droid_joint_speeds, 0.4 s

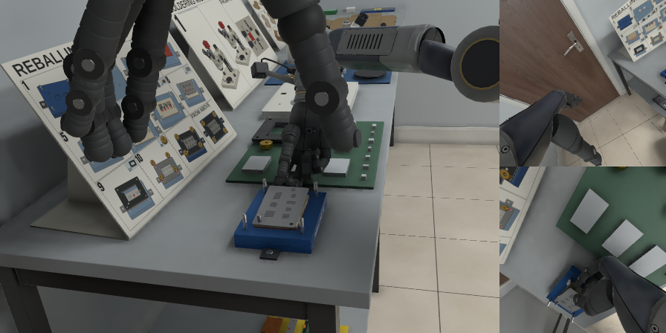R joints -20 21 55 73 17 -99 60, 456 -165 44, 7 96 -29, 7 -29 -95, 5, tips 16 30 124, 25 53 125, 4 47 123, -10 43 56, -22 42 51. L joints -36 76 81 135 -47 -107 -85, 362 289 303, 0 0 -100, -100 0 0, 96, tips 15 12 123, 21 -106 124, 4 -106 125, -13 -107 122, -28 -104 102. Torso joints 640. Base. Camera 272 521 390, 30 -86 -41, -95 -29 -9

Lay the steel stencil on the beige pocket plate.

[0.03, 0.06, -0.08, 0.18, -0.09, -0.20, 0.00, 0.93, 0.000, 0.000, 0.000, 0.000, 0.000, 0.000, 0.000, 0.000, 0.000, 0.000, 0.000, 0.000, 0.000, 0.000, 0.000, 0.00, 0.00, 0.00, 0.00, 0.00, 0.00, 0.00, 0.00, 0.000, 0.000, 0.000, 0.000, 0.000, 0.000, 0.000, 0.000, 0.000, 0.000, 0.000, 0.000, 0.000, 0.000, 0.000, 0.000, 0.000, 0.000, 0.000]
